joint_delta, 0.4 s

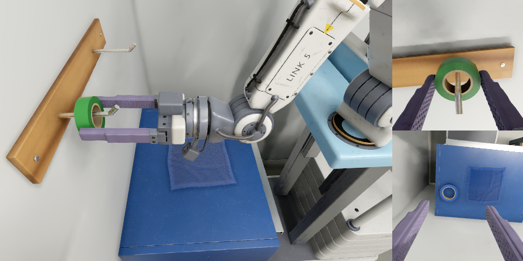R joints -11 -6 86 0 99 11, 560 -130 570, 0 0 -100, 0 100 0, 80. L joints 17 24 130 -18 -69 8, 834 280 455, 100 0 6, 0 100 0, 61. Torso joints 900. Camera 693 541 697, -4 -68 -73, -100 5 0

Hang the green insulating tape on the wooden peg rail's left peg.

L496532486509465494490
